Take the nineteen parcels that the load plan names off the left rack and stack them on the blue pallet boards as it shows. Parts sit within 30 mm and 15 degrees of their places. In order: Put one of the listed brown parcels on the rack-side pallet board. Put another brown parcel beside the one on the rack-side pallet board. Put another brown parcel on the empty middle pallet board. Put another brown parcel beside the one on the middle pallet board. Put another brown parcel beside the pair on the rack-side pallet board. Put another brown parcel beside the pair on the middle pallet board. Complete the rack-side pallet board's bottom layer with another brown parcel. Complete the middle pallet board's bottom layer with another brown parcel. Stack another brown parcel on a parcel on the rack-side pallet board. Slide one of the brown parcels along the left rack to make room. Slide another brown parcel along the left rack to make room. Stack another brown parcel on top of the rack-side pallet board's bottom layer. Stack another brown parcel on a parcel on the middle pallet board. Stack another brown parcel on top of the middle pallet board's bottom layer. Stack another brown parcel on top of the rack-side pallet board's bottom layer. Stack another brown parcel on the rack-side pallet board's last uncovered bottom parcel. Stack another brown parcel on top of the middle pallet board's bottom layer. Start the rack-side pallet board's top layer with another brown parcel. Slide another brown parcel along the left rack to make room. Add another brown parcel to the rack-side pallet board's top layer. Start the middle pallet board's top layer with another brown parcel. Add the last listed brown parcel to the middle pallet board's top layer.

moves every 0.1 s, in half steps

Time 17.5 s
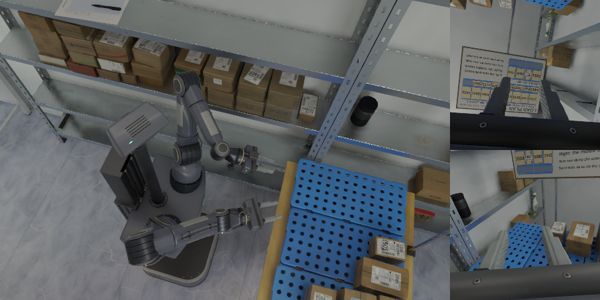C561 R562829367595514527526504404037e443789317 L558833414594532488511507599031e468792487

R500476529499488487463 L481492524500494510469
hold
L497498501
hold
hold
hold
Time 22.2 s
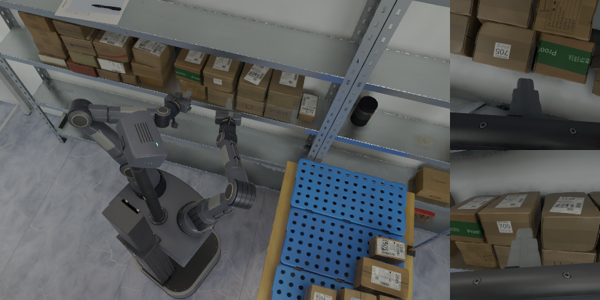C561 R514827493505511599600502494000e522790364 L469831506542535584409517539001e369792447

R546524493490506500500 L554482525484476445540
R549528492490506500500 L557480530484474438540
R549530492489506502500 L559478531484472435539
R549528492489508502500 L557478530482472434500
R549526492489508502500 L557478530481472436500
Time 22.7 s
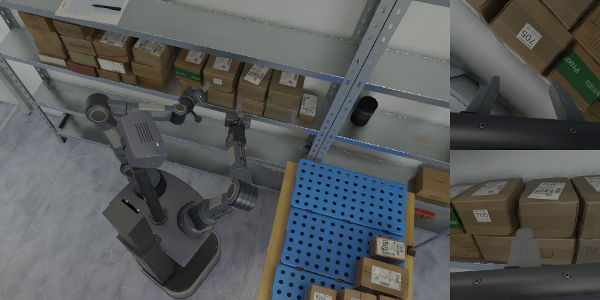C561 R525833492510519598599503490000e523791363 L483827513539527588422561516066e388786449

R549526492489506502500 L555480530482474437500
R550528491487506501500 L556480531482474437500
R550528491487506501500 L557480530484472435500
R547526491489506502500 L555480530482472437500
R544524492490506500500 L553484539485476444500
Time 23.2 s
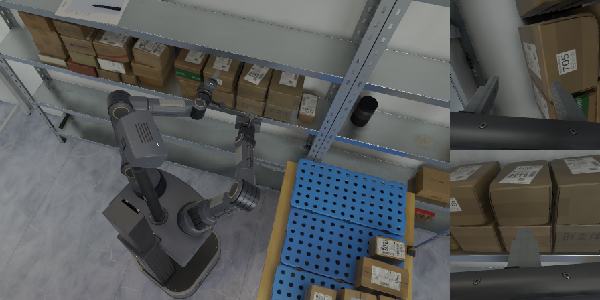C561 R540842490515530594599503483000e525792364 L499822522529522593471595486069e409785452

R533518494492506502500 L547486552488482453500
R517510497 L539492578493488471500
R507504497 L532496602
L529500614e557522534
L528500619e556528538
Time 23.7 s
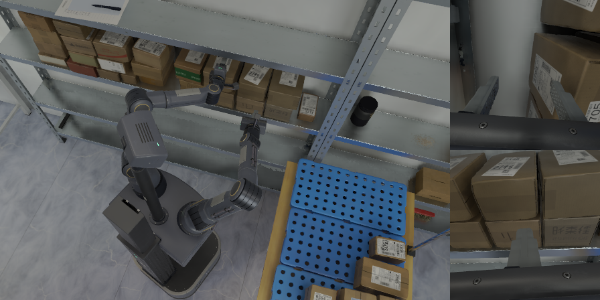C561 R545844489517534592598503480000e526792364 L510820543525522594495598479069e425789458

L529498617
L529500614
L526500610
L525502602
L516502576
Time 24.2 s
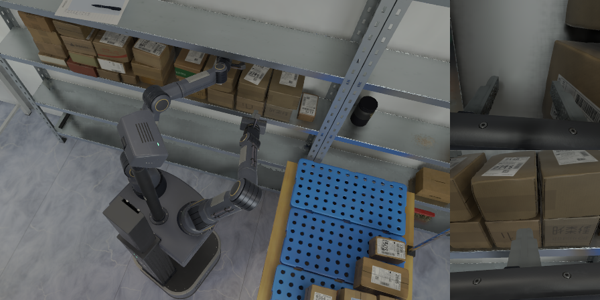C561 R545844489518534592598503480000e526792364 L518821572525522594495598479069e439800472

L509502547
L504498519
R497498498
hold
hold
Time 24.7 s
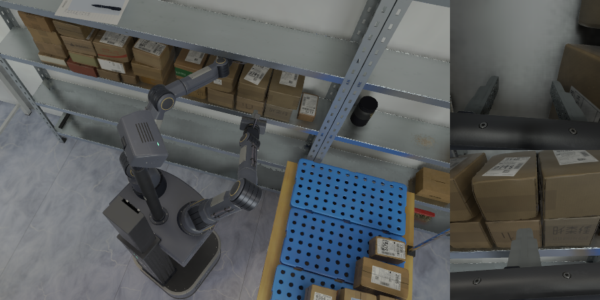C561 R545844490517534592598503480000e526792364 L519822578525522594494598479069e442804476

hold
L497502498
L497508498
L498510499
L498510499
L497510498
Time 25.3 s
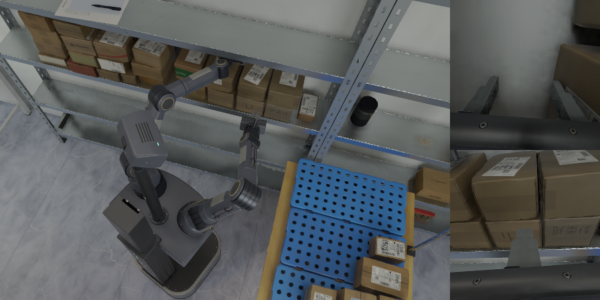C561 R545844490517534592598503480000e526792364 L519823578526521594494598479069e442804476

L497498498
hold
hold
hold
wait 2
L497508498
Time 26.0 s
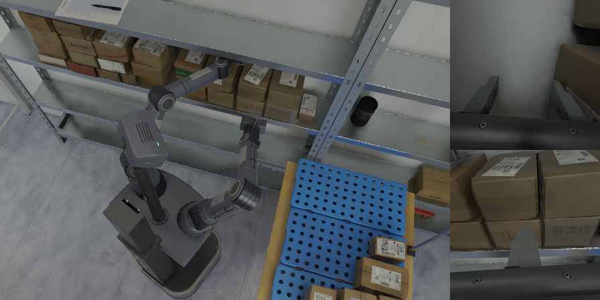C561 R545844490517534592598503480000e526792364 L519823578525521594494598479069e442804476

L496516495
L496516478
L497514459497500501500
L498514443
L497514444
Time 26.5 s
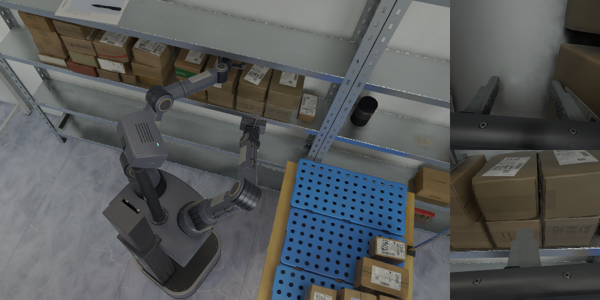C561 R545844489517534593598503480000e526792364 L519824572526520595495598481067e440800472

L498514446
L497514447
L500514444
L497512447
L498496467
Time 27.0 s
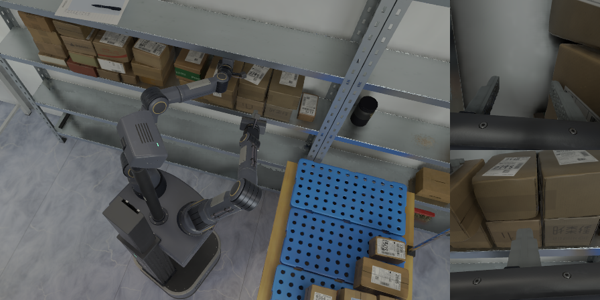C561 R545844489517534593598503480000e526792364 L519824560526520595495598481067e437795465

L499480487
L499478494
hold
hold
hold
